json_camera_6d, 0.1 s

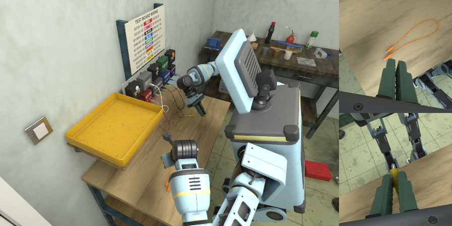R 192 4 1135, 52 84 15, -64 50 -58, 10. L 11 205 831, -18 40 90, 92 -25 30, 4. Base. Camera 981, 1 -75 -66
{"right": {"position": [0.192, 0.004, 1.135], "rotation": [0.568, -0.202, -0.798, -0.641, 0.499, -0.583], "gripper": 0.010}, "left": {"position": [0.011, 0.205, 0.831], "rotation": [-0.347, -0.880, 0.324, 0.921, -0.254, 0.296], "gripper": 0.004}, "base": [0.000, 0.000, 0.000]}

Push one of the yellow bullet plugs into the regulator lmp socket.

{"right": {"position": [0.164, -0.012, 1.082], "rotation": [0.449, -0.166, -0.878, -0.782, 0.403, -0.476], "gripper": 0.000}, "left": {"position": [0.011, 0.205, 0.831], "rotation": [-0.347, -0.880, 0.323, 0.921, -0.254, 0.296], "gripper": 0.007}, "base": [0.000, 0.000, 0.000]}
